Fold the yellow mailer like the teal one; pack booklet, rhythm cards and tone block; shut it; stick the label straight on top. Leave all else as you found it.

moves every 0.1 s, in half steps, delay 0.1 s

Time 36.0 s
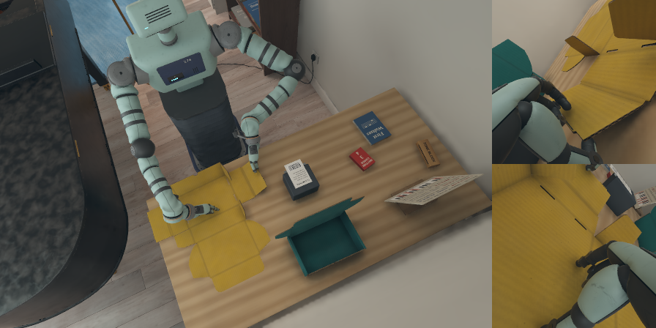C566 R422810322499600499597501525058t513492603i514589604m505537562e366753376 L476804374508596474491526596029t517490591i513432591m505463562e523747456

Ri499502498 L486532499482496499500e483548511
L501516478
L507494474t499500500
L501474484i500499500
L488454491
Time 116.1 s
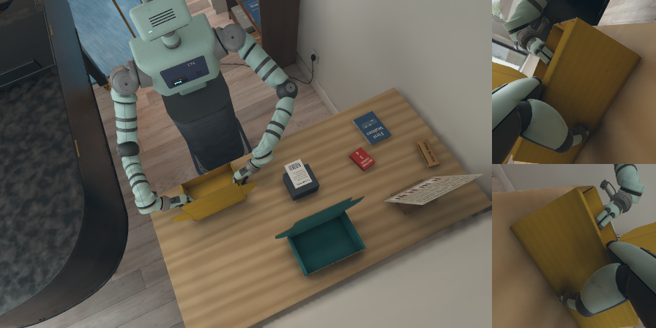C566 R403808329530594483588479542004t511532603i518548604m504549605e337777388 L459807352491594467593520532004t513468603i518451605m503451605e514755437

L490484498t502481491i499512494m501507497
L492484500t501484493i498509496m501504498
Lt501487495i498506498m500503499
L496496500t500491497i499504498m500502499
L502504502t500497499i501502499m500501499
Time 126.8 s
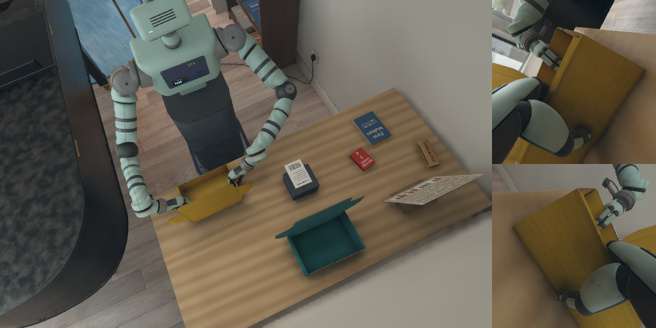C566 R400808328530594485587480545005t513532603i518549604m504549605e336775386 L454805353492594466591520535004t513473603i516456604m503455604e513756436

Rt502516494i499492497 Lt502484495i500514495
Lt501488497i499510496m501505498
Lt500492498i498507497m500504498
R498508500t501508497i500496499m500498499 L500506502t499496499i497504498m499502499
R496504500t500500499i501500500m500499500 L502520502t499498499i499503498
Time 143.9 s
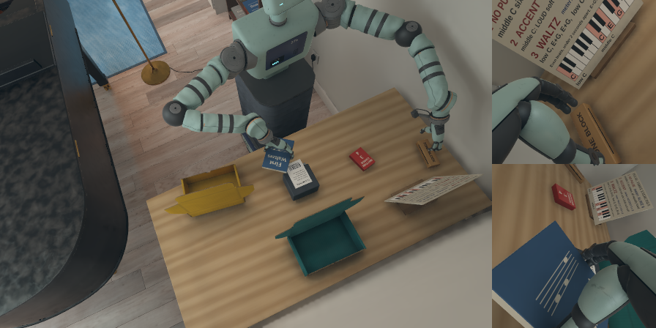C566 R500781376497599485595498470081t513482599i518595600m503595602e410713392 L652780383500598519464482592063t512499604i518423605m503423605e628721468

R406500465502536500500 L510508494492464500500
R406502463500536500500 L510508494492464500500
R406504463500536500500 L512506497492464500500
R408502466500538502500 L512506497492464500500
R408502466500538502500 L510508494490464500500
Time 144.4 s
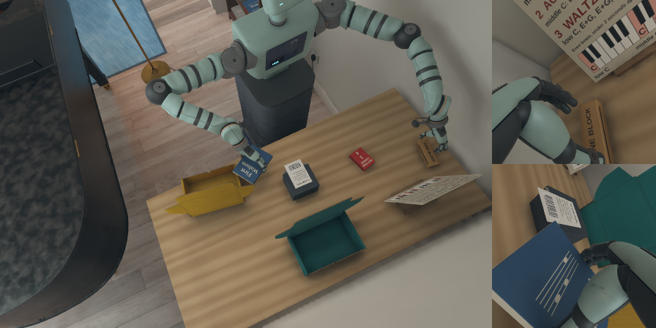C566 R473782366493599488580498440081t513482599i518595600m503594602e398702408 L655783381494599511435488575063t512499604i518423605m503423605e627721465

R406502463502536500500 L510508496490464500500
R406502465502536500500t498518505i500486504m500485503 L510508500492464500500
R408502466500538500500 L510508506492464498500
R408502464500538500500 L511508513492464498500
R408502466500538502500 L511508515490466498500e496498494
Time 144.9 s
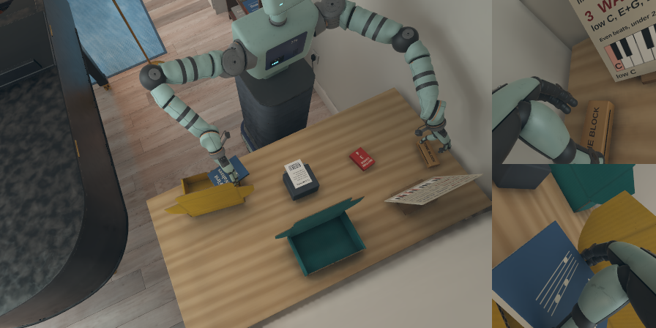C566 R447784355490599493554499416081t513481599i518595600m503594603e395695417 L658786380493600500413494549063t512499604i518423605m503423605e625722463

R409502468500536502500 L511510517490464498500
R427500473500528500500 L511508517490464498500
R449506480500520500500 L511510517490464498500
R477538483500512502500 L511510517490464500500
R497572482 L511510515490466500500
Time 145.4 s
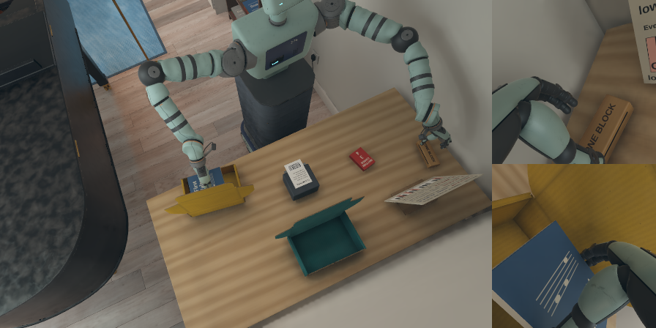C566 R426786347488599497527500404081t512481599i518595600m503594603e395694418 L662789383497599489401499517063t512499604i518423605m503423605e625722462

R505588486 L509510514492466498500
R504586494 L509510514492466498500
R504560500 L509506514492472498500
R504534504t501515505i499490504m500489502 L505504512494480500500
R504512506t499504502i500497502m500496501 L502502508498488500500
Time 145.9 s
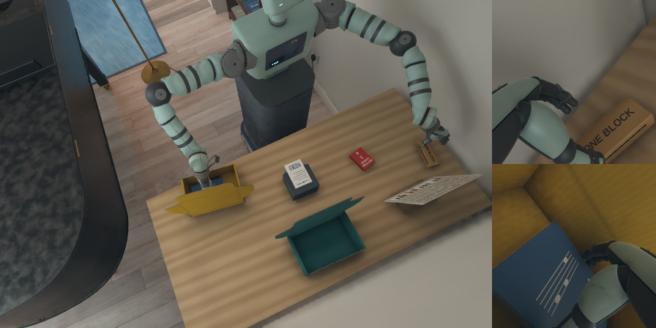C566 R425807343488599497525501403081t512481599i518595600m503594603e397708407 L665793386503598481401500485063t512499604i518423605m503423605e623725461

Rt500499500i500501500m500501500
Rt498499499i500501499m500501499 L500496504500500500500
Rt500499499i500501498m500502498
Rt500498499i500502498m500502498
Rt500497497i500503497m500503497
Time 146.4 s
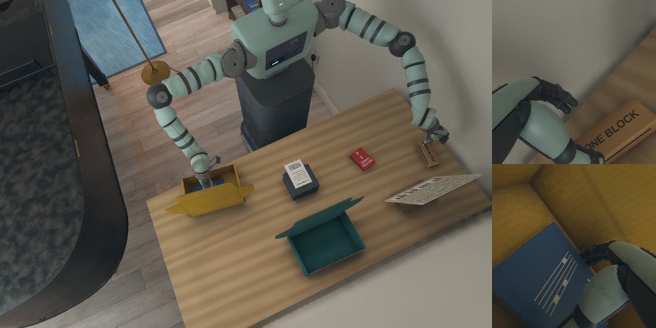C566 R425809343487599497525500403081t512479598i518597599m503596602e397709406 L665793386504598480402500480063t512499604i518423605m503423605e623725460

Ri500503498m500503498
Rt499499498i500502499m500504497
Rt500501500
Rm500502499
Ri500501500
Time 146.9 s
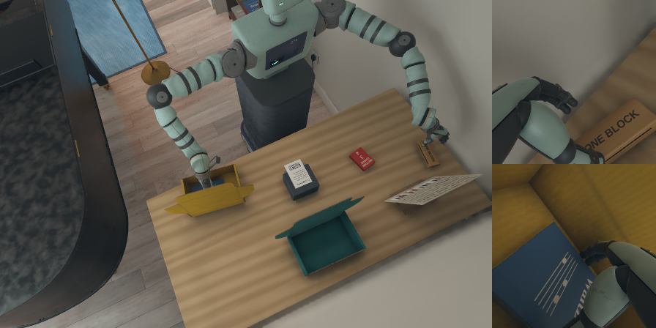C566 R425809343487599497525500403081t512477596i518600597m503601598e397709406 L665793387504598480402500480063t512499604i518423605m503423605e623725460

hold
hold
hold
R502496502 L502498504
R504496502 L504498506
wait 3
R500450504 L494496496
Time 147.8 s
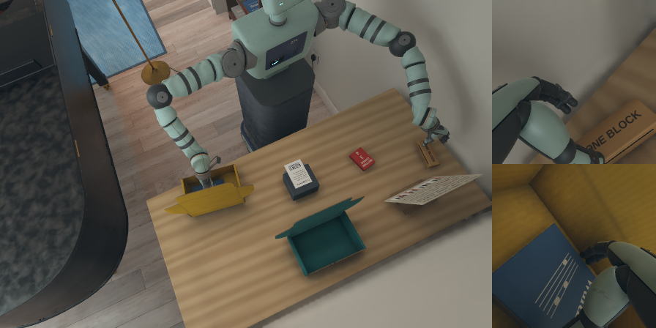C566 R426809343487599497525500403081t512478596i518601597m503602598e397709406 L665793387504598480402500480063t512499604i518423605m503423605e623725460

R500402504 L488502491498500500500
R497386516 L492540496
R503396526e487446557 L498576502t500497500i500503500m500503500
R538436534502498500500e492476532 L502568502t501492501i500505501
R576476538506498502500 L500540502t500497500i500502500m500502500
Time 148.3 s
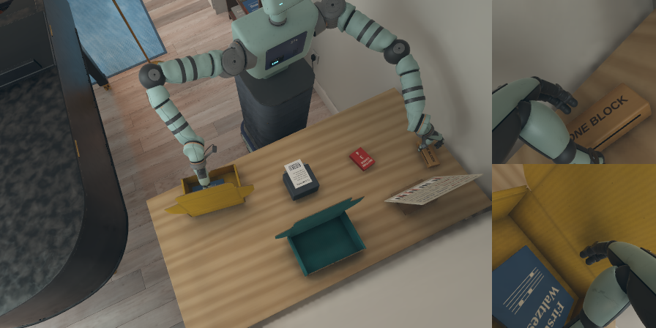C566 R427786347487599497525500403081t512478596i518601597m503602598e394696417 L664804385504598479402500480061t512498604i518424605m503424605e620731457

R592492538508498502500 L500516502t500494500i500506500m500506500
R594494539508496502500 L500504502t500491500i500510500m500511500
R594494541506496502500 Lt500494500i500507500m500508500
R594494541506498502500 Lt500490499i500506499m500503499
R596494539508496502500 Lt501480496i500510498m500504498
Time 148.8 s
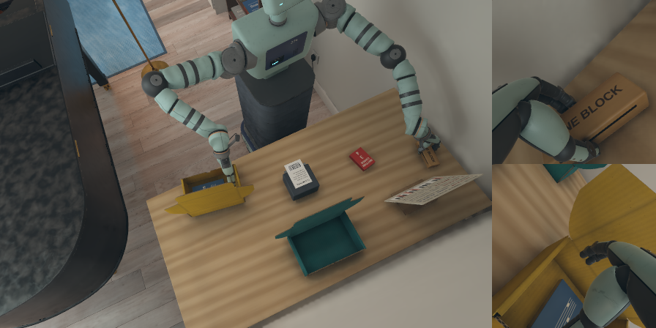C566 R452784357485599502528507404081t512478596i518601597m503602598e396699412 L664808385504598479402500480043t513489605i518433606m503433605e617736455

R597494533506496502500 L500494504t502470492i499517497m500508498
R597496527502494500500e545538432 L500482504i499518496
R599496521498490496500 L500466504t503470491i499522495m500513497
R599494515496488494500 L498444504
R600496513496488494500 L498428504m501513497e516454507
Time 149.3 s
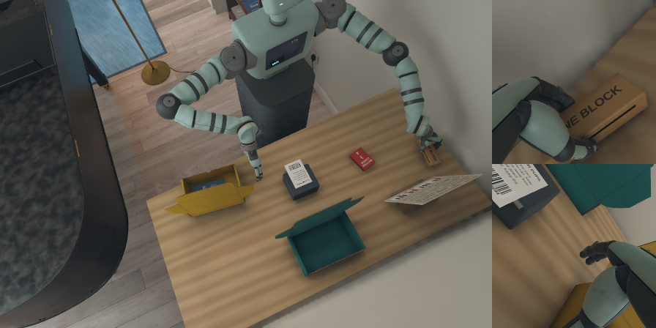C566 R479784364485599504534509406081t512478596i518601597m503602598e407709395 L664804385504598479402500480039t513485604i517434605m503434605e619733457

R600496511496488494500 L498448504t503472492i500520496m501511498
R600496511496488494500 Lt502474493i500517496m501510498
R600496509494488492500 Lt502477494i500515497m500509498
R600496509494488492500 Lt501480496i500513498m500508499
R600496511496488494500e588524468 Lt501482496i500512498m500507499
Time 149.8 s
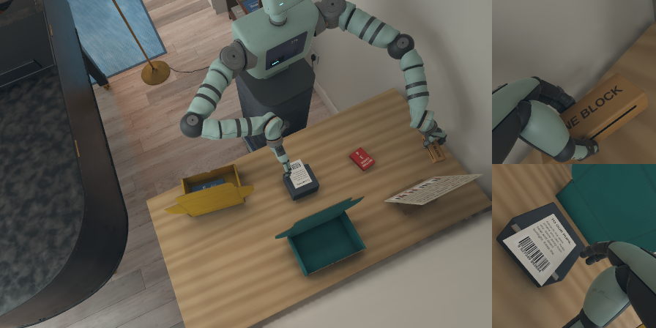C566 R508783367490599499545503411081t512478596i518601597m503602598e427719381 L664796385504598479402500480039t513486605i517434605m503434605e622726459

R600496511496488494500e589520474 Lt501483497i500511499
R600496511494488494500 Lt501484497
R600498511494490494500 Lt501483496i500511498
R598500513496490492500 Lt501481496i500513497
R596504513498490494500 Lt501480495
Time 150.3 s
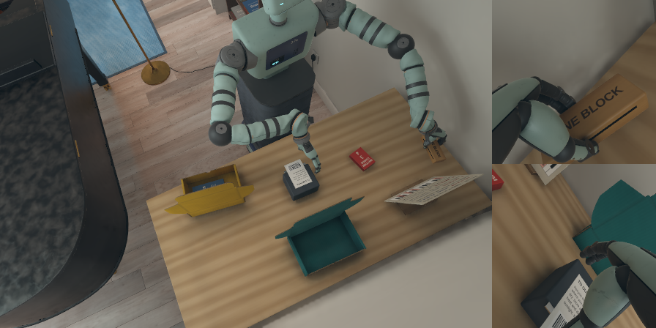C566 R536783369495600494554498416081t512478596i518601597m503602598e451726374 L664796385504598479402500480040t513487604i518434606m503434605e622726459

R595510515500494496500 L498494502t502476494i500515497m501509498
R595516517502498496500 Lt502473493i500516496
R595520519502498496500 Lm500510497
R595520519504498496500e591520526
R595520519e591516532 Lt502475494i499516497m500509498
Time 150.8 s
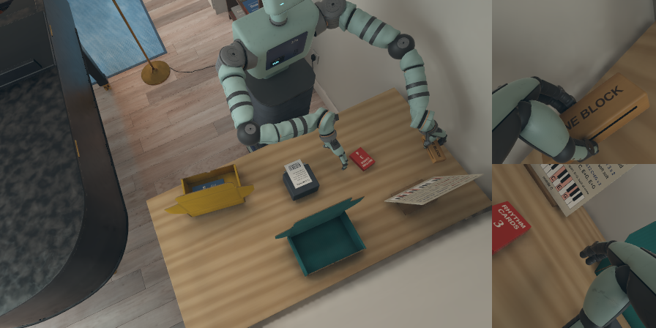C566 R563788373498600496557498418081t512478596i518601597m503602598e476732377 L664796385504598479402500480039t513487604i518435605m504434605e622726459

R593520518502500496500 Li499515497
R593522518504500496500 Lt502476494i499514497m500508498
R589520516 Lt502477495i499513498
R572514511502498498500 Lt502478495
R550510508 Lm500507498
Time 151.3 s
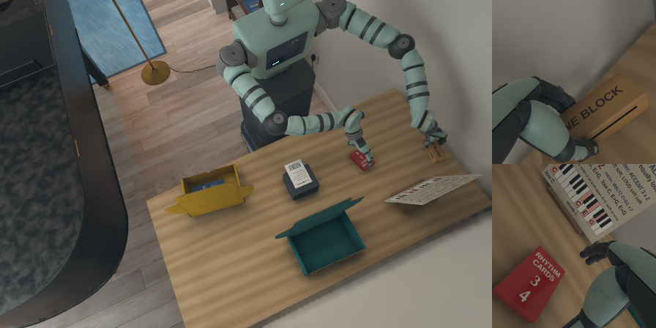C566 R590794378498600499558501418081t512478596i518601597m503602598e501737389 L664796385504598479402500480039t513487604i518435605m503434605e622726459

R524504503 Lt502479496i500513498
hold
hold
hold
R496498502500500498500
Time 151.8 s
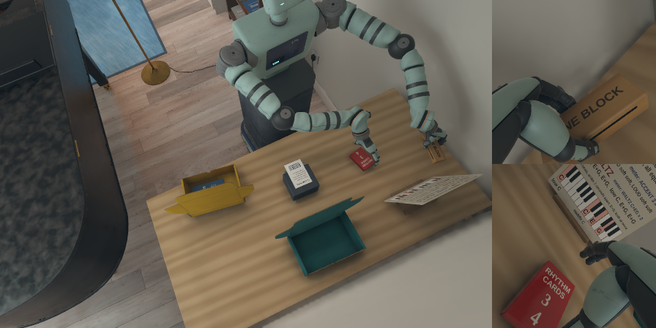C566 R595796379499600500558501419081t512478596i518601597m503602598e507738394 L664796385504598479402500480039t513487605i518435605m503434605e622726459

Lt502478495
hold
L494494502
Lt502476494i499515497m501509498
Lt502475494i499516497
